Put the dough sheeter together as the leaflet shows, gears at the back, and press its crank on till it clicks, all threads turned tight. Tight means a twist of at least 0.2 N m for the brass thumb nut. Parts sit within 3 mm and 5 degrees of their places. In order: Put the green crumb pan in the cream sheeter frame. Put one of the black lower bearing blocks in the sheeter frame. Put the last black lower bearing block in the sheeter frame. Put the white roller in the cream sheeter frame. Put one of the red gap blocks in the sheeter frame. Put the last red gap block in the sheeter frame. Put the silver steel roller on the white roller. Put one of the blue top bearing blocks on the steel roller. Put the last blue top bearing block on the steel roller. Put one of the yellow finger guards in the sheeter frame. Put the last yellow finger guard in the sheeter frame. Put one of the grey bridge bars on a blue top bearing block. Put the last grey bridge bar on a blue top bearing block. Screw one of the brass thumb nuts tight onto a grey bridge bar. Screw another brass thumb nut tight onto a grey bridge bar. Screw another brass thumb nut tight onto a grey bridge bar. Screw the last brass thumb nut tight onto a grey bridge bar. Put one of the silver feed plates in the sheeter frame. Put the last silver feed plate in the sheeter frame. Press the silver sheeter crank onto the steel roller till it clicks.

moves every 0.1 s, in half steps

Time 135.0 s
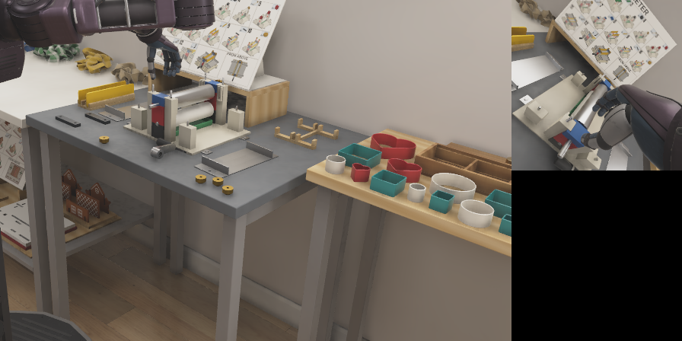C524 R448601632501600500554499584040t512513605i518565605m503566606r489566602l477568592e474545559

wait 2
Rt500499500i500501501
Rt500494501i500507502m500503500r500495498l500498500
Rt500486501i501515501m501511501r501481490l502486498
Rt500480499i501517499m501519500r502471473l505469485
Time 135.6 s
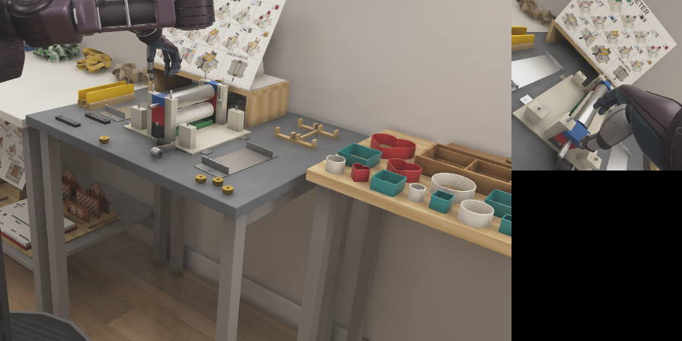C524 R448601632501600500554499584057t512504606i518576607m504572606r490553597l477559591e474545559

Rt500482498i502516498m502520500r502475461l506467466
Ri501510498m501514499r502486467l505481462
Rm501507499
Rr500499495l500500491
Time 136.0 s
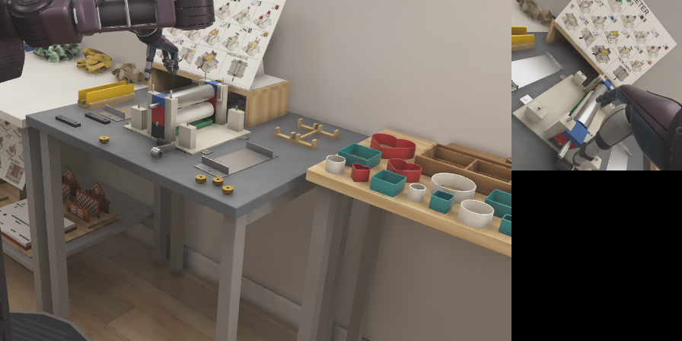C524 R448601632501600500554499584081t512490603i520587605m505589606r492533559l483533552e474545559

Rr500500496l500500496
R493500508500496500500t500515501i500489500m500488500l500500498
R484504520500488500500t500516501r500501497
R471508536500478500500i500490500m500489500e495486535
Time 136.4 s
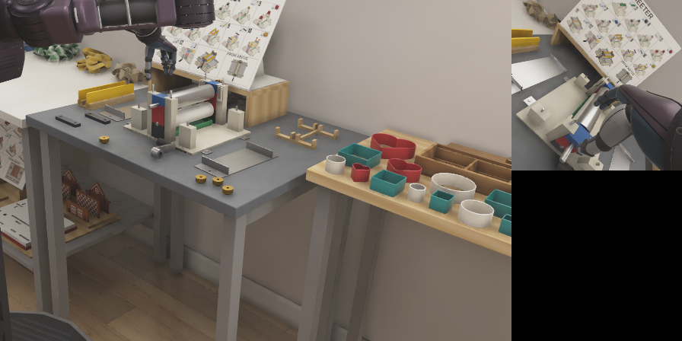C524 R446602635501600500549500587062t512503605i519576606m505579606r492533556l482533550e474545560

R458510553500470500500t500510500i500491500m500489500e490478554
R448510562500464500500t500513500i500489500m500488500
R445512565499462502500t500514500i500490500m500488500
R448512563499460502500t500512500i500489500m500488500
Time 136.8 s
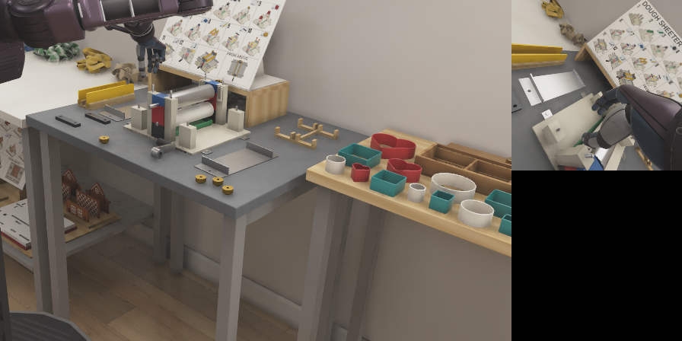C524 R435605648501600499525501597036t512517605i520565606m505566606r492534556l482533550e471541573

R448514563502460501500t500510500i500488500m500487500
R447514565502460501500t501501499i500497499m500498499
R447512565502460501500t501508498i500494498m500495498r500500498l500500499e473494565
R444512566502460501500t500501499i500497499m500498499r500500499l499500500
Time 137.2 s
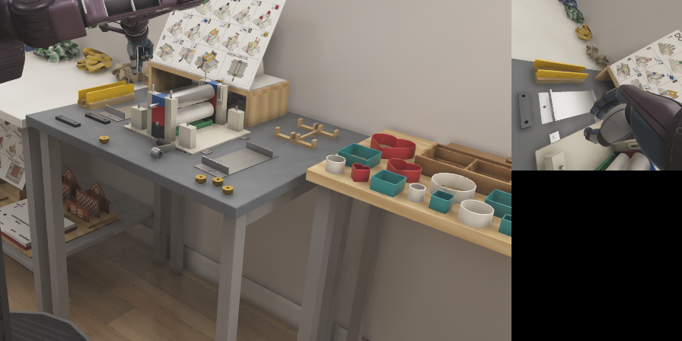C524 R425608662501600499496501600021t513524604i520557605m505558604r492534555l482533550e466540588

R445512565502462501500t500508498i500493499m500493499r500500499l500500499
R448512563501462503500t501512497i499493499m500492498r500500498l500500498
R448514563499460502500t501514496i499493499m500493498l501501498
R447514565500460500500t500496502i500502501m500501501r500500501l500500501
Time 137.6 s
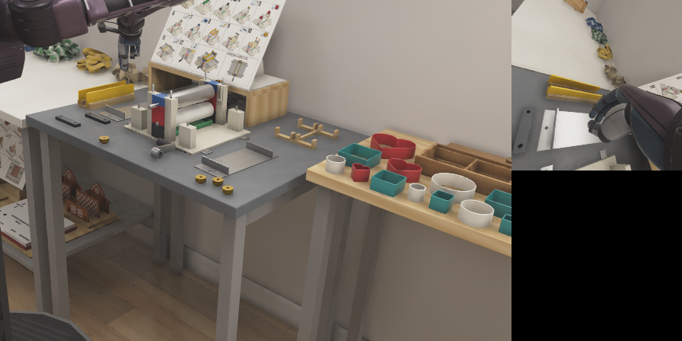C524 R414611675500600499468501595000t514536601i519549604m505550603r492534553l482533548e458540601

R447512565502460501500t500498501i500500501m500500501r500500501l500500501
R447512565502460501500t499489503i501505501m500504502r500500502
R450512564502462501500t499494502i501503501l500500501
R448512563502462501500
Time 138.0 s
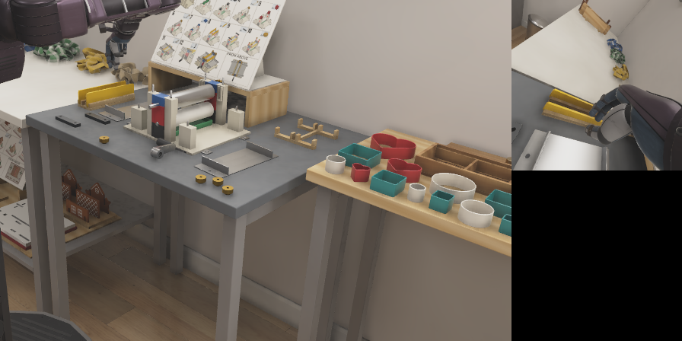C524 R403613689500600499443501582015t513526604i520553605m505553605r492534555l482533550e449548614

R447514565502460501500
R448522563502462501500t500499500
R448536562502462501500
R459546546503470499500
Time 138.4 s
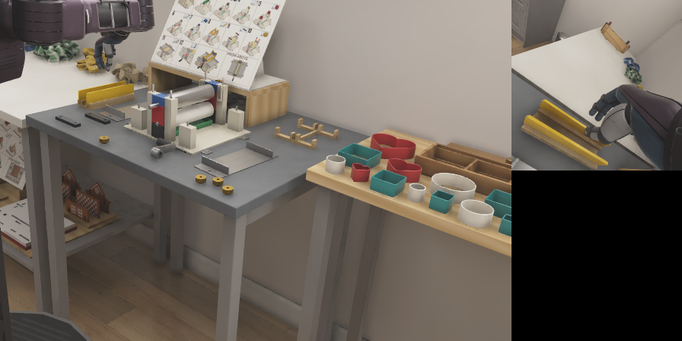C524 R392619702499600499423500563017t512525604i520554606m505554605r492534555l482533550e432563626

R476548523503484499500
R493536506
R500516500
R500502500501500498500
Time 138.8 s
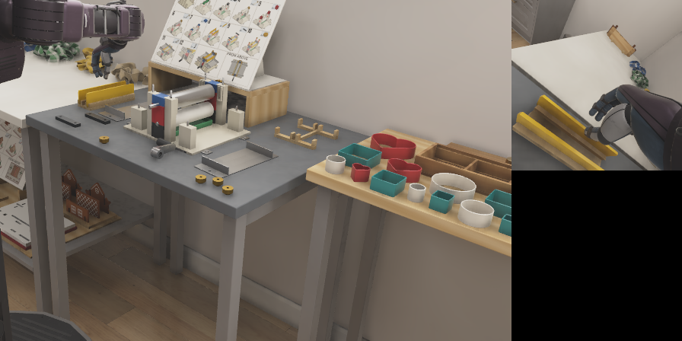C524 R391626704499600500420500560017t512524604i520554606m505554605r492534555l482533550e424569628

R498500499
hold
R499502497500500500500
R500518500
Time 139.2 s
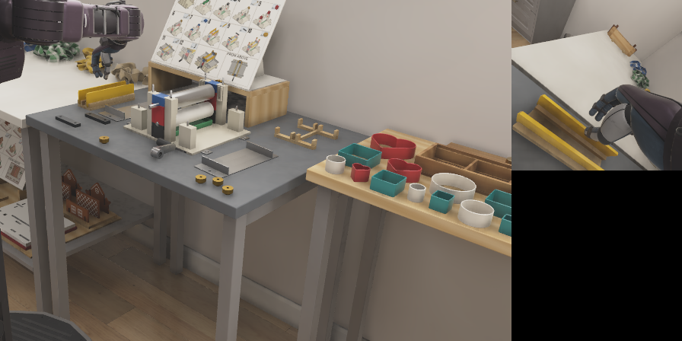C524 R391626704500600500420500560017t512524604i520554606m505554605r492534555l482533550e424570629

R499536502
R497546501
R498542499
R498524499
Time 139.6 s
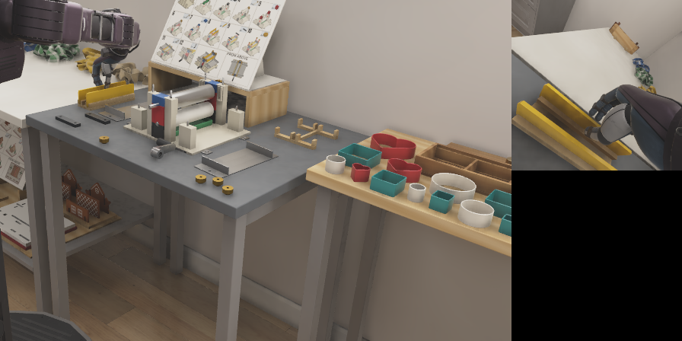C524 R391635704500600499420500560017t512524604i520554606m505554605r492534555l482533550e419575629

hold
hold
hold
Rt500505500i500494500m500496500
hold
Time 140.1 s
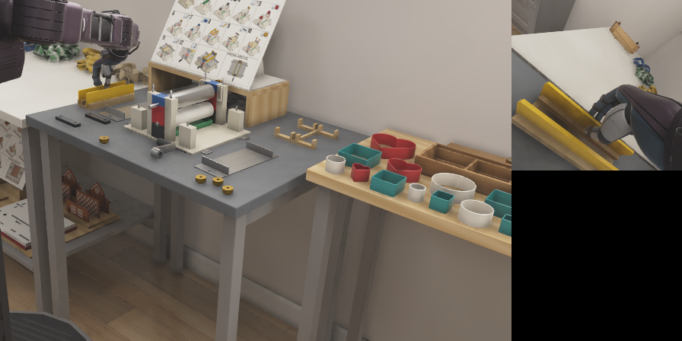C524 R391635705500600499420500560013t512526605i520552606m505552605r492534555l482533550e418576629

Rt500505500i500494500m500496500
Rt500505500i500493499m500496500
Rt500504500i500494500m500496500
Rt500505500i500494500m500495500
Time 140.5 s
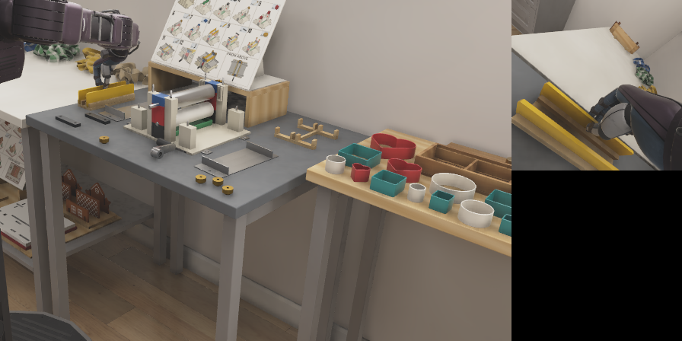C524 R391635705500600499420500560003t513531605i521546606m505547605r492534555l482533550e418576629

Rt500500499i499500499m500495500
Rt500500499i499500499m500495500
Rt501509497i498494498m500498499
Rt502517494i498490497m500497497r500500498l501500498
